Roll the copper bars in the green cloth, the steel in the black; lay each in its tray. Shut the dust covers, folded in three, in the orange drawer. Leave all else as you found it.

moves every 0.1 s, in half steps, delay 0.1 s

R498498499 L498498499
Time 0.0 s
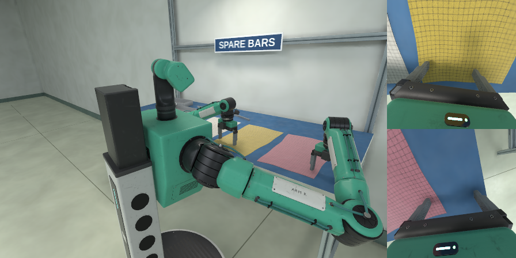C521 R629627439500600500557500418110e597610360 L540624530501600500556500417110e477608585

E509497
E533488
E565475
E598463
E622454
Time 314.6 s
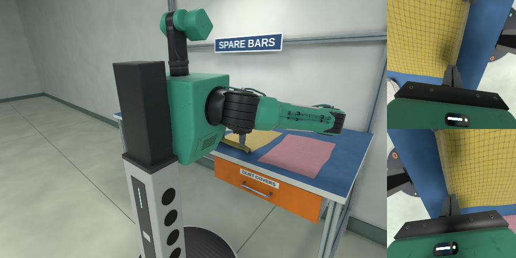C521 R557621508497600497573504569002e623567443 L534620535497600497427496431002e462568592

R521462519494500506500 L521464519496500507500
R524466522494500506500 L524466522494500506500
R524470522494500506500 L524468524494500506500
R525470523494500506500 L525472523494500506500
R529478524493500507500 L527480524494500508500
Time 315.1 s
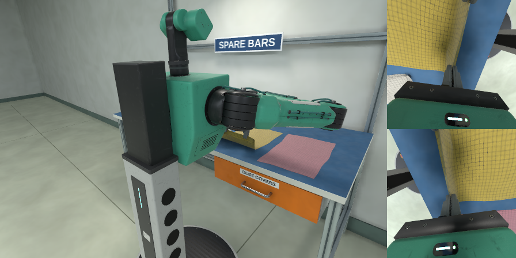C521 R563612515491599491572512568002e624562445 L541611542491599492428488432002e466564593

R532486527493500507500 L529486527494500508500
R531492529494500508500 L532490530493500507500
R531494529494500508500 L532494530493500507500
R532498527494500506500 L531500529493500507500
R532502527494500506500 L531504529496498507500
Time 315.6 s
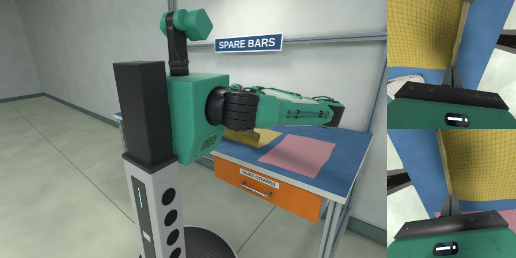C521 R572610523484597485571522567002e623562448 L550609550484597484429477433002e472562591

R529512527493500507500e491500520 L529510527494500508500e530496490
R528518526491500508500 L527518527493500507500
R529520524493500507500 L527522524493500507500
R528522523493500507500 L527522524494500508500
R527526522493500507500 L525524523494500508500
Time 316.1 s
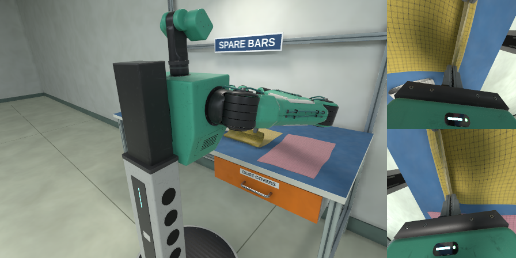C521 R581615531476594477569533565002e620563453 L558614558476594478432467435002e480563588

R522528520491500508500 L522526523493500507500
R520528517493500507500 L520528520493500507500
R518528516496500504500 L515528516496500507500
R513524510496500504500 L511524511497500506500
R508518506 L508516509497500503500
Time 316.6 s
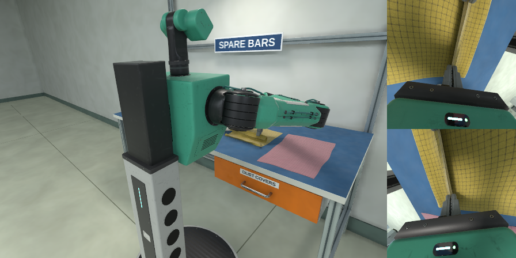C521 R586623536470591471566541562002e616567459 L564622563470591472434459437002e487567583

R504508501499500501500 L503508503
hold
L497498500
hold
R500498500500500500526 L497498500500500500526
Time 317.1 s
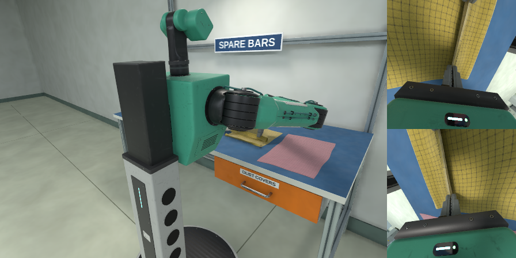C521 R587624537469591471566542562002e616568460 L564623564470591471434458437002e488568583

hold
R499498499 L499498499
hold
hold
hold
R499490499 L500490500
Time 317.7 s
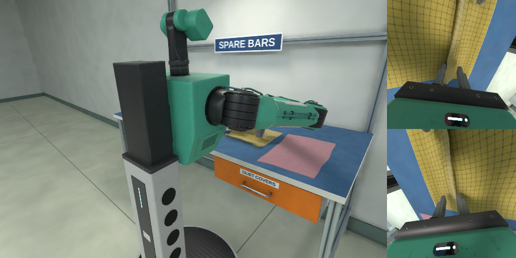C521 R587624537469591471566542562028e616568460 L564623564469591471434458438028e488568583

R500482500 L500482500
R500476500 L501476499
R499474501 L501474499
R496476499504500496500 L497476497504500496500
R490482493509500492491 L492482491509500492491
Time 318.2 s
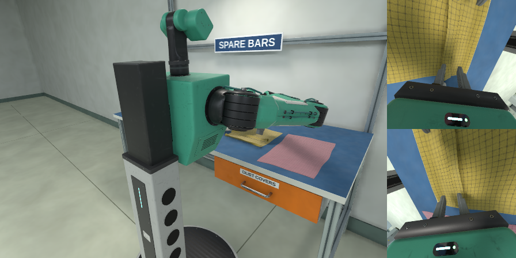C521 R587619537470591472566541563028e617565459 L565618564470591472434460437028e488565584

R487490487513500485500e514484480 L486490489514500486500
R485496487519500479486 L483496486519500482486e466490519
R483500486520500478500 L480500483520500478500e462492521
R485500484520500478481 L480502483520500478495e462496518
R485500484520500478500 L480500483519500479500
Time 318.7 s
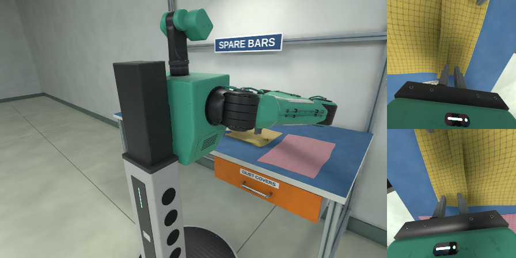C521 R583618533488599488572517568008e621562452 L560617560487599489429483432008e477563589

R483500486519500479500 L483500483519500479500
R485504487516500482500 L485504484517500480500
R490508490514500483500 L486508489513502485500
R493518493509500492500 L490518493509502492500
R496526496503500497503 L496526496503500497503
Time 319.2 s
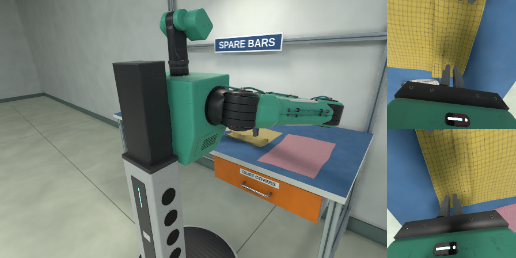C521 R580620531503600503573496568008e623562447 L557619557503600503427504432008e470564591

R499530499500500500503 L499528499500498500503
R499528499500500500495 L499528499500500500495
R500522497 L499522499
R499514499 L499514499500500500500
R499506499 L499506499
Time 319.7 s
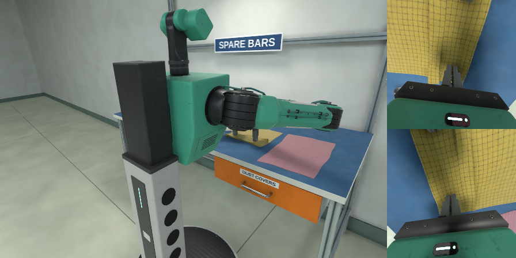C521 R580627530504600503573495568003e623565447 L557626557503600503427504432003e470567591

R499502499 L499502499
hold
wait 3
R499500499 L499500499
R499502499 L499502499
R499502499 L499502499
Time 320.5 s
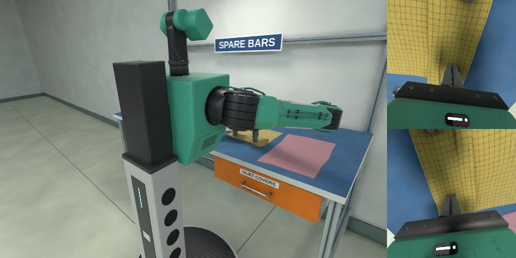C521 R580628530504600503573495568003e622566447 L557627557503600503427504432003e470568590

R499502499 L499502499
R500502500 L500502500
R503502503 L501502501
R504502504500500500510 L504502504500500500510
R507502504 L507502507
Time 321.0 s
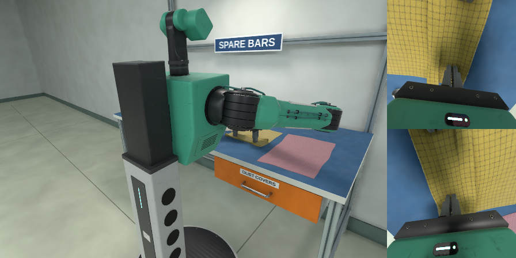C521 R581628531504600503573495569005e622566447 L557628557503600503427504432003e470568590

R507502504500500500509 L507502507500500500513
R507502507 L506502506
R506502506500500500509 L506502506500500500509
R508502506 L507500507
R508500506500500500509 L507500507501500499509
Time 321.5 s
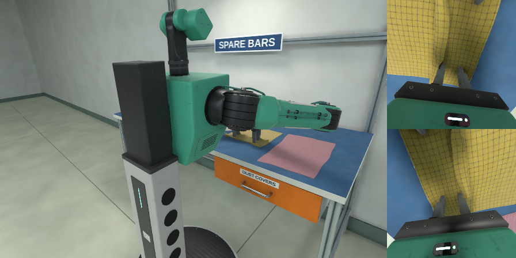C521 R583628533503600503573496568031e622566448 L559628559502600503427504431031e471568590

R506500506 L508502506
R506502506501500499509 L507500504500500500510
R507500507 L506500506
R507500504501500499509 L506500506500500500509
R507502504 L507500507
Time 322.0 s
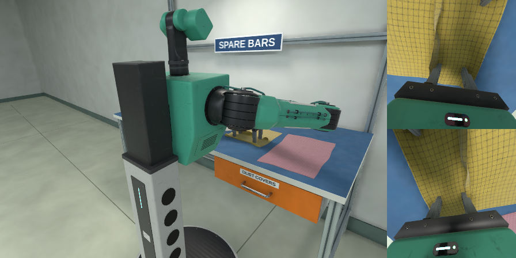C521 R585628535503600503573496568058e622566448 L561627561502600503427504431059e473568590

R507502504499500499509 L506502506501500499509
R507500507 L506500506
R507500507501500499509 L507500507501500499509
R508502506 L508502506
R507502504501500499509 L507502504500500500509
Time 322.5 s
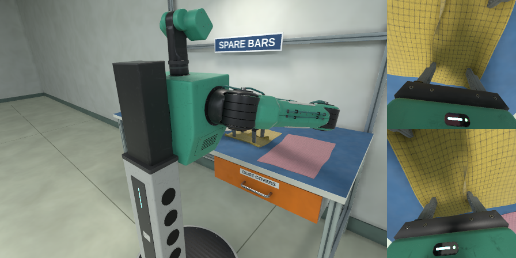C521 R587628537503600503573496568077e621566449 L563627563503600503427504431077e474568589

L503500503
L501500501501500499500
L500500500
hold
hold
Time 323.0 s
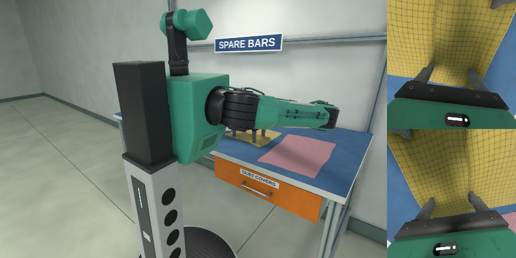C521 R587628537503600503573496568086e621566450 L564627563503600503427504431086e474568589

R503488500 L500486500
R504474501501500499495 L503474503501500499494
R514470511500500500500 L515470513
R527474524500500500492 L527474524500500500488
R536486534500500500500 L538486533499500501500
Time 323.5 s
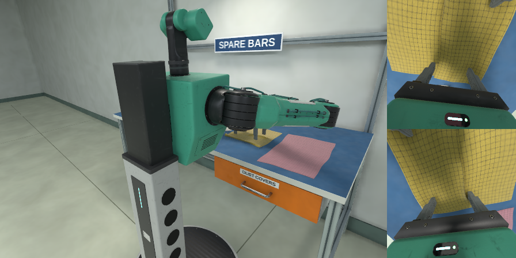C521 R591623540503600503573496568073e621563451 L568622567503600503427504431073e476565589

R542496540499500501492 L543498539499500501492
R546500542 L546500542
R545498540500500500492 L545498543500500500492
R545498540500500500500 L546498542500500500500
R545498540500500500492 L546498542500500500492
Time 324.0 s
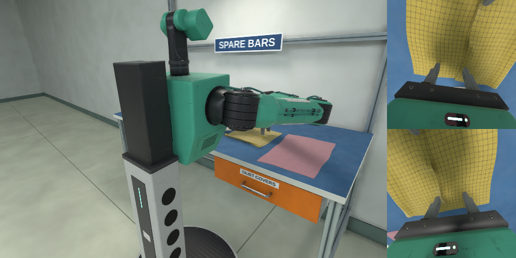C521 R603623552502600501573498568057e617562459 L580622579501600501427502431057e487564584

R546500542500500500500e478492541 L546500542500500500500
R545500540500500500493e474490545 L546500542500500500493e554488470
R542498537 L543500539500500500500
R538500533500500500500 L538500536
R528508526 L528508526
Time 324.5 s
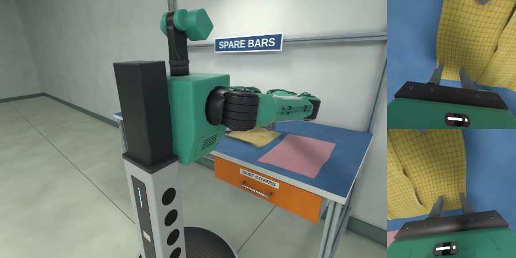C521 R616623563500600500573500569042e611561470 L593623590500600500427500432042e500561576

R518512519 L520512517
R508508509 L507508507
hold
L497498500
hold
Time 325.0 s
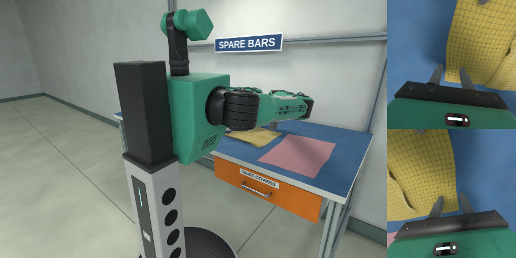C521 R618625566501600500573499569042e609561473 L595625593500600501427501431042e504562573

hold
R496504496 L496502496
R493506493 L493506493
R492506491 L492506491499500501500
R490506493500500503500 L492506491
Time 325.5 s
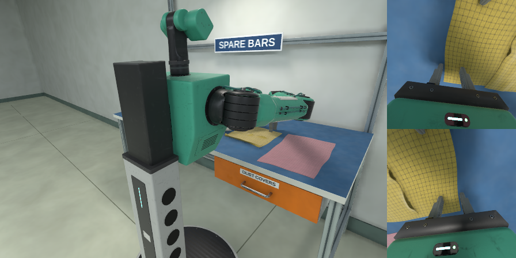C521 R617627565501600500573499569042e609562472 L595626592500600500427500432042e503563574

R492508491 L492506491
R492508491 L492506494
L494504494
hold
hold
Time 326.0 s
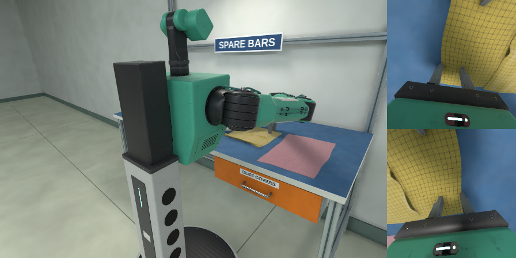C521 R616629564500600500573500568042e610563471 L593628591500600500427500432042e502564574

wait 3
R499502499 L499502499
R499506499 L499504499
R499508499 L496506499
R499510499
L499508499
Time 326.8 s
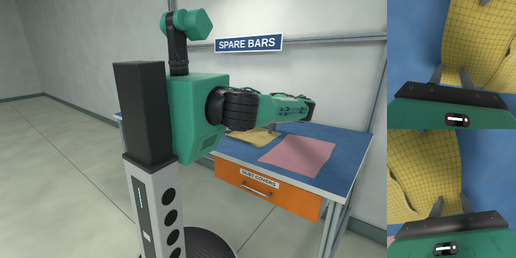C521 R616629564500600501573500568042e609564471 L593628591500600500427501432042e502564574

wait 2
R497508497 L499510499
L497510497
R497510497499500501496 L497508497499500501496
R496510496 L494508497
R496508496499500501496 L494508497499500501495
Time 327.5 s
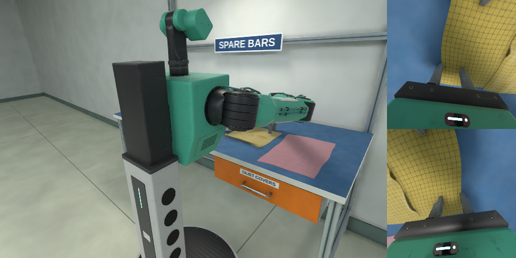C521 R616629564500600500573500568038e609564471 L593628591500600501427501431038e502564575

R494508494 L496508496
R494508494499500501497 L496508496
hold
R497510497499500501497 L494508497499500501496
R496510496 L493508496
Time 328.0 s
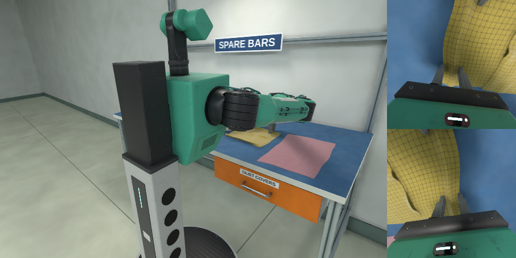C521 R616629564500600500573500568029e610564471 L593628591500600501427501431030e501564575

R496510496499500501497 L493508496499500501496
R497508494 L496510496
R497510494499500501497 L496510496499500501497
R496510496 L496508496499500501490
R496510496499500501497 L494508497499500501497
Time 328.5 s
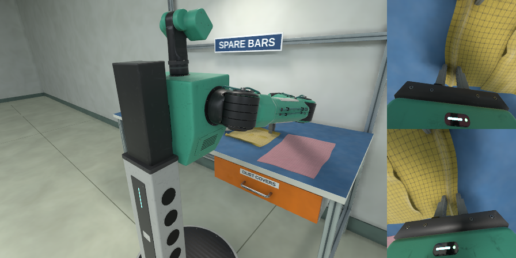C521 R615629564500600500573500568023e610564470 L593628590501600501427501432016e501564575

L494510497499500501505
R496510496499498501497
R494510494 L496508499499500501496
R494510494499500501495 L494508497499500501491
hold
